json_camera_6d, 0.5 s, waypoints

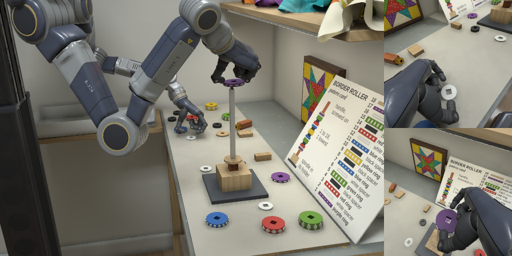R 102 -115 954, -9 67 74, 96 -14 24, 31, tips 15 15 111, 16 77 110, 6 45 63, -10 42 56, -22 41 51. L -7 25 1408, -10 99 -11, -95 -6 30, 27, tips 16 -18 106, 16 -76 108, 7 -44 74, -10 -40 66, -22 -39 59. Base. Camera 544, -5 -93 -35
{"right": {"position": [0.102, -0.115, 0.954], "rotation": [-0.269, -0.729, 0.630, 0.959, -0.143, 0.244], "gripper": 0.031, "thumb": [0.015, 0.015, 0.111], "index": [0.016, 0.077, 0.110], "middle": [0.006, 0.045, 0.063], "ring": [-0.010, 0.042, 0.056], "little": [-0.022, 0.041, 0.051]}, "left": {"position": [-0.007, 0.025, 1.408], "rotation": [-0.293, -0.134, -0.947, -0.951, -0.062, 0.303], "gripper": 0.027, "thumb": [0.016, -0.018, 0.106], "index": [0.016, -0.076, 0.108], "middle": [0.007, -0.044, 0.074], "ring": [-0.010, -0.040, 0.066], "little": [-0.022, -0.039, 0.059]}, "base": [0.000, 0.000, 0.000]}

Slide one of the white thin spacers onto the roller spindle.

{"right": {"position": [0.100, -0.106, 0.971], "rotation": [-0.262, -0.730, 0.631, 0.961, -0.142, 0.236], "gripper": 0.015, "thumb": [0.016, 0.020, 0.110], "index": [0.016, 0.073, 0.109], "middle": [0.006, 0.045, 0.063], "ring": [-0.010, 0.042, 0.056], "little": [-0.021, 0.041, 0.052]}, "left": {"position": [-0.004, 0.044, 1.409], "rotation": [-0.291, -0.127, -0.948, -0.952, -0.065, 0.301], "gripper": 0.027, "thumb": [0.016, -0.018, 0.107], "index": [0.016, -0.075, 0.107], "middle": [0.007, -0.044, 0.074], "ring": [-0.010, -0.040, 0.066], "little": [-0.021, -0.039, 0.059]}, "base": [0.000, 0.000, 0.000]}
